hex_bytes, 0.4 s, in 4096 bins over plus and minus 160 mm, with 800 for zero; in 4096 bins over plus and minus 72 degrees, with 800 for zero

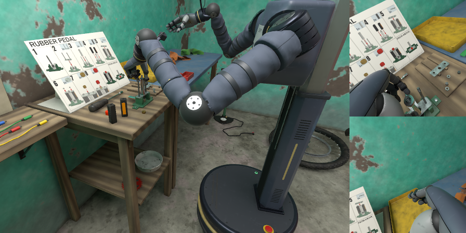R -6 101 1181, -74 57 -36, -48 -7 88, 96, tips 15 -12 123, 21 106 124, 4 106 125, -13 107 122, -28 104 102. L -135 282 841, 16 96 22, 79 1 -62, 22, tips 15 -21 124, 15 -73 126, 7 -44 69, -10 -40 60, -22 -40 56. Base. Camera 1190, 1 48 88, 100 -3 0

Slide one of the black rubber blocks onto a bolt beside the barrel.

80080080080080080000080080080080080080080080080080080080080080080083080373580A7FD7F4C2E8008008008008008007FE80082D80180182680A800812800800800
